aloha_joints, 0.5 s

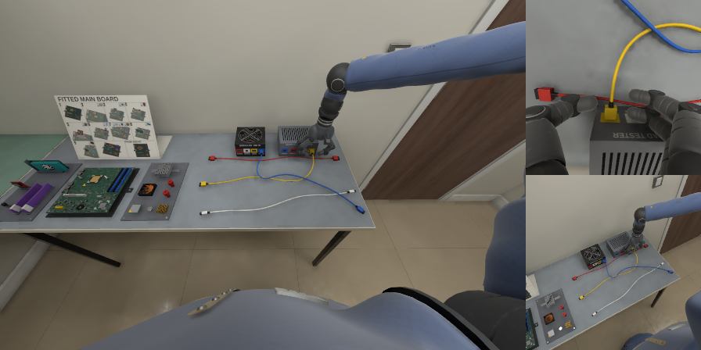R joints 109 41 -123 106 -64 10 62, 753 -253 847, 0 6 -100, -2 100 6, 46, tips 0 -36 159, 15 32 160, -15 33 160. Torso joints 638. Base. Camera 134 -7 1448, 63 0 -77, -1 -100 0
[1.905, 0.716, -2.149, 1.844, -1.114, 0.171, 1.074, 0.30, 0.000, -0.036, 0.159, 0.015, 0.032, 0.160, -0.015, 0.033, 0.160, 0.638, 0.000, 0.000, 0.000]

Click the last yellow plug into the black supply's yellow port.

[1.970, 0.675, -2.123, 1.927, -1.148, 0.218, 1.024, 0.30, 0.000, -0.035, 0.159, 0.015, 0.033, 0.160, -0.015, 0.033, 0.160, 0.638, 0.000, 0.000, 0.000]
